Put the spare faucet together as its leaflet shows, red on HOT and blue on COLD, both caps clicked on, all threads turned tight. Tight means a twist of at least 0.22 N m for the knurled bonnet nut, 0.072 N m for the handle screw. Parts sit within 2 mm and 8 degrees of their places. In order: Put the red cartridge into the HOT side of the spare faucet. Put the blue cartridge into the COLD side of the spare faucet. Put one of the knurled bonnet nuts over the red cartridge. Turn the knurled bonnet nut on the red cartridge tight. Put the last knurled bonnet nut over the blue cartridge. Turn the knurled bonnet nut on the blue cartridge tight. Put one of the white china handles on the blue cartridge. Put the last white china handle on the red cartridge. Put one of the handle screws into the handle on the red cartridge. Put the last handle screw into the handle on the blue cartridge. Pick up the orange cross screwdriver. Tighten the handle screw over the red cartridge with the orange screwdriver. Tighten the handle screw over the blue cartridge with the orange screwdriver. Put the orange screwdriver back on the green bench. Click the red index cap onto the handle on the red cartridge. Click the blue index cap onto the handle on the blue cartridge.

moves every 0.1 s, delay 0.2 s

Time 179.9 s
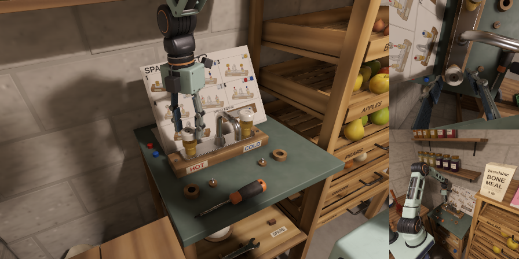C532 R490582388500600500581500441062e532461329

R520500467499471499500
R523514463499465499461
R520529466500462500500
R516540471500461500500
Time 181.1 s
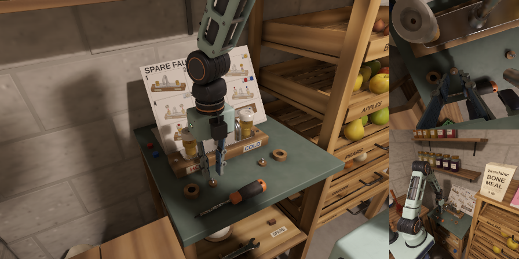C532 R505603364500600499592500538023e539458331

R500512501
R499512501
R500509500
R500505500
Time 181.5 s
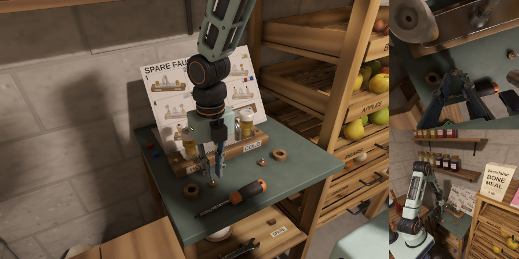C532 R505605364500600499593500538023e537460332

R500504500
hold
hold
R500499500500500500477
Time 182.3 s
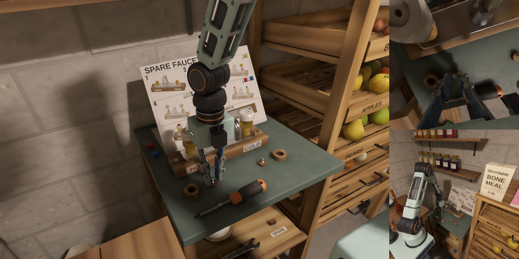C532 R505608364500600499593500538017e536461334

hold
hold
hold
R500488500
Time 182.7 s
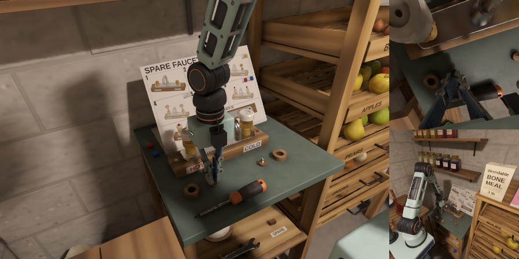C532 R505608364500600499593500538008e536461334

R499474502
R495464508
R491458516500499499500
R487456522
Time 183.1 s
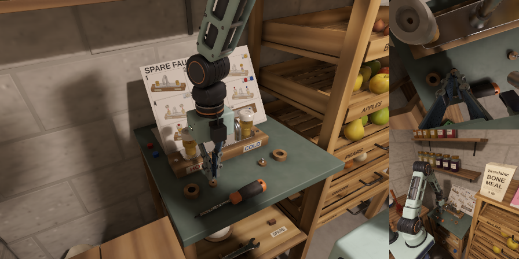C532 R505602364500600500593501538008e539458331

R485458524
R484459527
R483461529500499500500
R483468530
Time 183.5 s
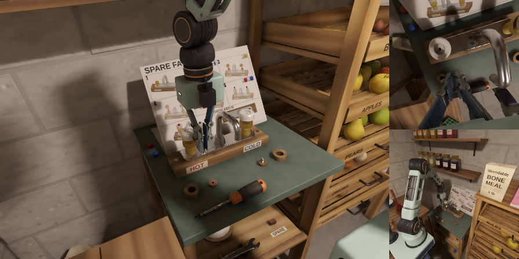C532 R499584373500600500592500539008e544453327

R483477529
R487494521
R493506512
R498508504
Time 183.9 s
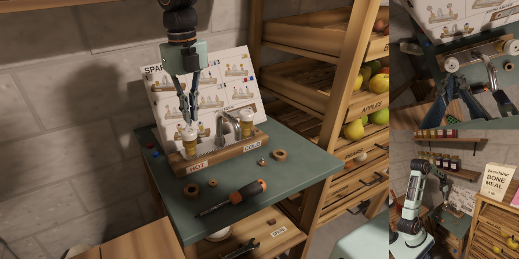C532 R492570385500600499592500539008e543455330

hold
R500501500
hold
R500501500
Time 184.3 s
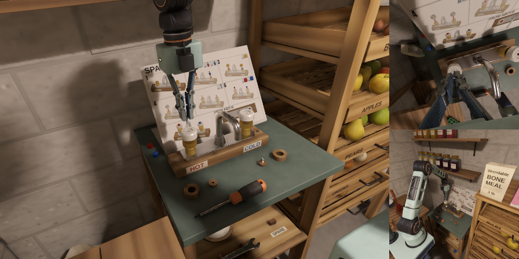C532 R490571388500600499592500539008e541457332

R501506498
R502511497
R501512497
R500509499
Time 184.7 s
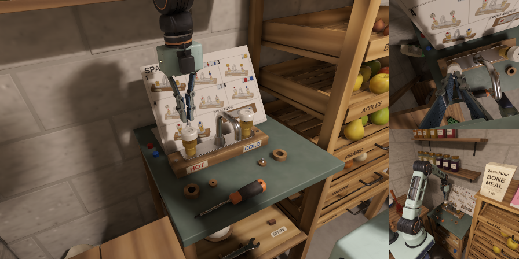C532 R490573388500600500592500539008e541458332

R500506500
R500503500
hold
hold
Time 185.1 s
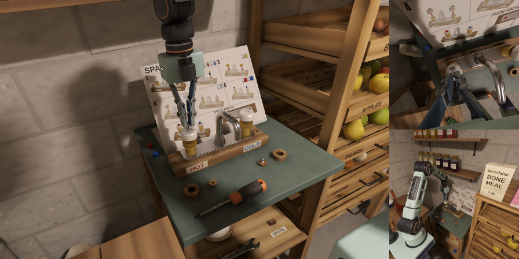C532 R490577387500600500592500539008e540459333

R500501500
R501502500
R501504500
R500505500
R500505500
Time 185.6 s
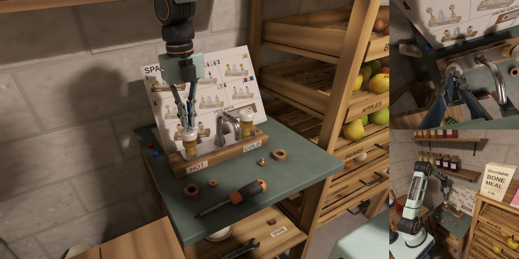C532 R491578387500600500592500539008e540459333

R500504500
R500504500
R500505500
R500505500
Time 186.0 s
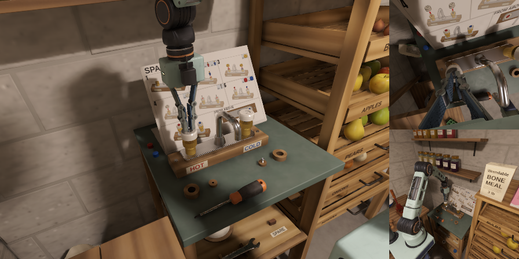C532 R491579387500600500592500539008e539459334

R500504500
R501504500
R500500500
R501500500
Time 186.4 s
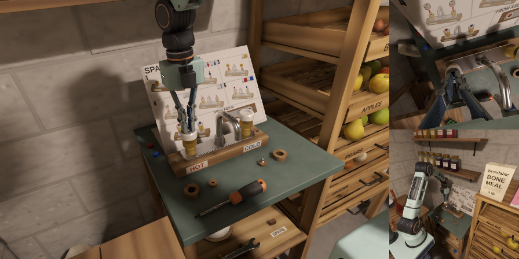C532 R490581387500600500592500539008e539460334

hold
hold
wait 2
R501500500500500500512
hold
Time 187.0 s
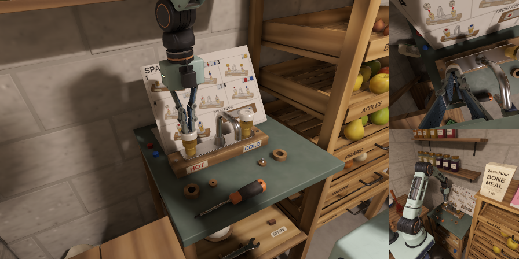C532 R490581387500600500592500539008e539460334

hold
hold
R500498500500500500503
R501488497
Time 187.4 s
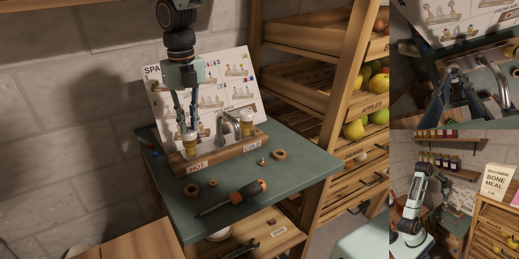C532 R491581387500600500592500539020e539460334

R504476492
R512468481
R521468472
R529473467500501500500
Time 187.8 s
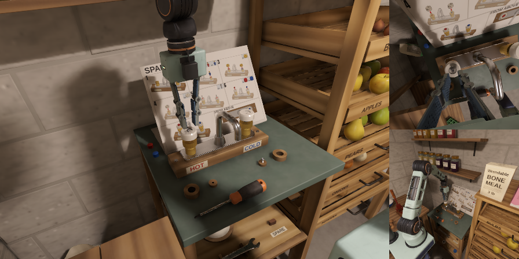C532 R492574385500600500592500539023e541457332

R535480466
R540489469
R543497472499501499500
R546506477
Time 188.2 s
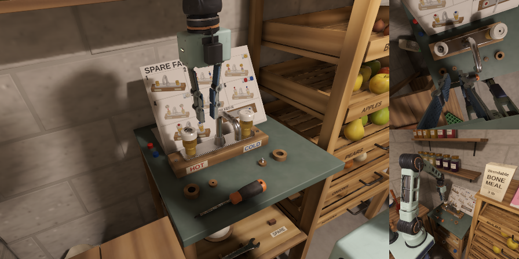C532 R506563371499600501592500539023e554445318

R548514483
R546523490500501499500
R542529498
R538535506
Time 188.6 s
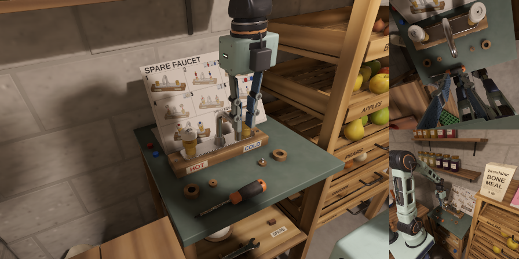C532 R527567362499600500593500537023e566440308

R532538514
R524540522500501500500
R518541527
R509540532
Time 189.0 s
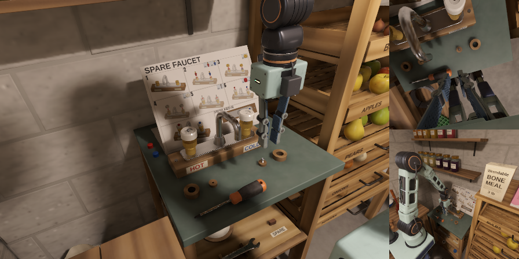C532 R542582366500600500593500537023e565442315

R502536532501501499500
R498528523
R497519514
R498509506
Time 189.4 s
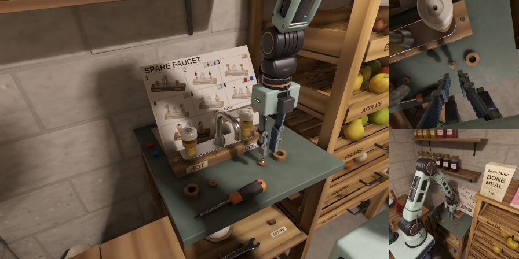C532 R545599379500600500594500535023e559451335

R499502502
hold
hold
R498506500
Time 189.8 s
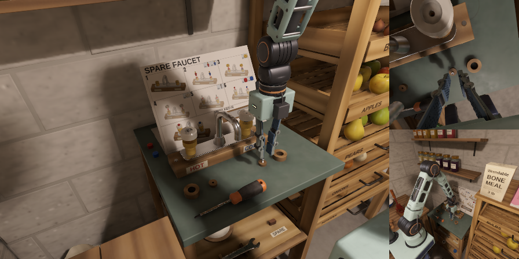C532 R544603381500600500594500535023e557456340

R496512500
R497512500499499501500
R499509500
R501506500500500500500
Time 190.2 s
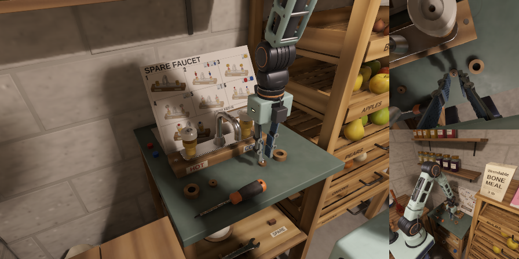C532 R543606381500600500593500536023e556457342

R500504500
hold
hold
R500500500500500500477
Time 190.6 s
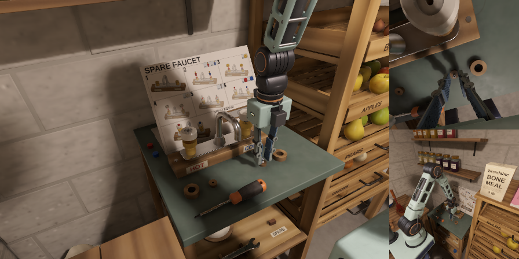C532 R543608381500600500593500536023e555459344

hold
hold
hold
hold
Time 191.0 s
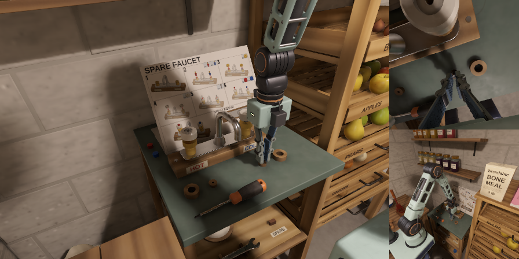C532 R543608381500600500593500536009e555459344

hold
hold
hold
R500487501
R500474502
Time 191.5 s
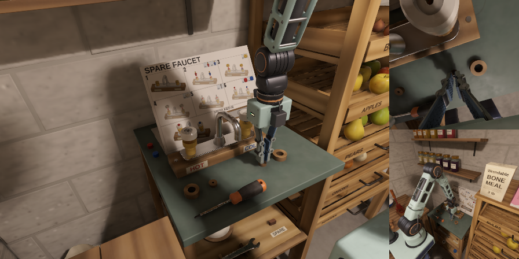C532 R543608381500600500593500536008e555459344

R498463509
R495458517500501500500
R492455525
R492457528
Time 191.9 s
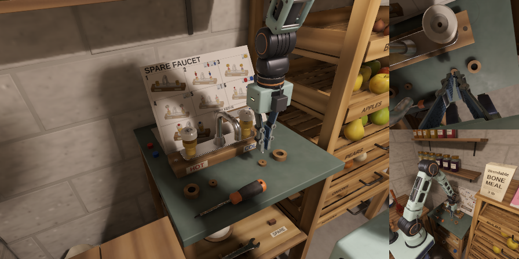C532 R543596384500600500593500536008e558454338

R491459531
R491461533500501500500
R491468534
R491478532
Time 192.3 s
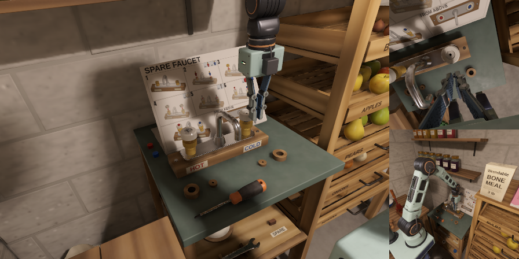C532 R539577396500600500594500535008e560450333

R493494523
R496507513
R498508505
hold
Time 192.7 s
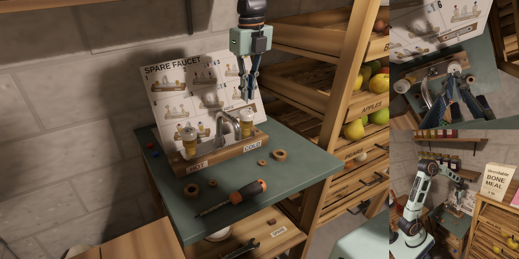C532 R535570408500600499594500534008e559453337

hold
hold
R501506498
R503512496
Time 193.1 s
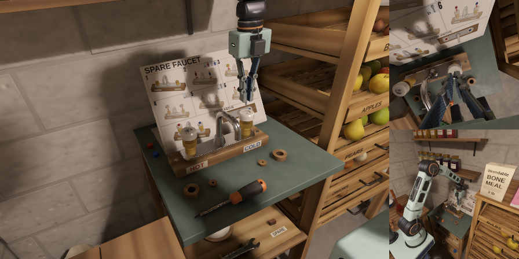C532 R535572409500600500594500534008e558454338

R502512497
R501509499
R500506500
R500504500
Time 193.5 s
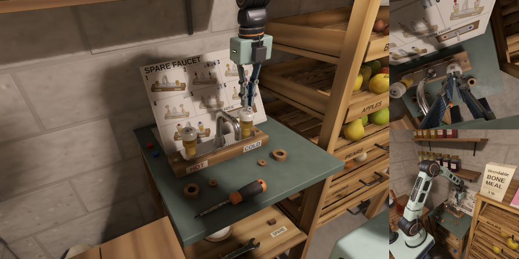C532 R536576408500600500594500534008e558454339

hold
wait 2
R500501500
R500504500
R500506500
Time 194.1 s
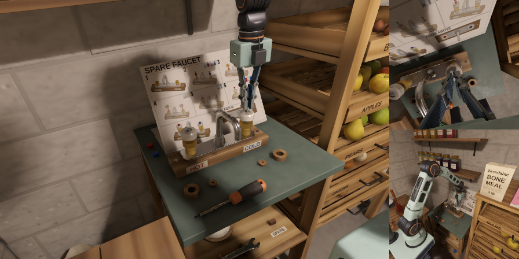C532 R536577408500600500594500534008e558455340

R500506500
R500505500
R501505500
R501498500
